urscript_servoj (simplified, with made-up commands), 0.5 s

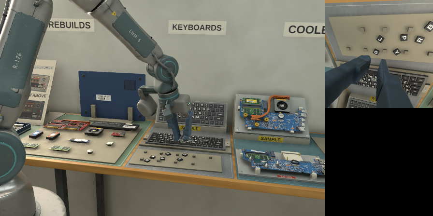R joints 19 16 117 5 29 -34, 536 -163 75, 32 -6 -95, -17 98 -12, 18. Torso joints 27. Base. Camera -217 -658 427, 77 58 -27, 60 -80 2
servoj([0.3326, 0.2707, 2.0371, 0.0952, 0.5061, -0.5953])
rq_move(204)
set_torso([0.027])
set_base([0.000, 0.000, 0.0000])

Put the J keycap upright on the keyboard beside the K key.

servoj([0.4062, 0.4551, 1.8499, 0.1391, 0.8848, -0.5483])
set_base([0.000, 0.000, -0.0001])
